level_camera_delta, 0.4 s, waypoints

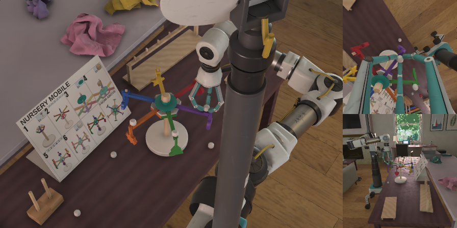R 111 1317 1043, -1 100 0, -23 0 -97, 17, tips 0 -15 199, 13 8 199, -14 8 199. Base. Camera 1574, -1 79 61, 100 1 0

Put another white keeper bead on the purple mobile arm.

R500509500500500500485t500506498i490495497m510495497 B500500500
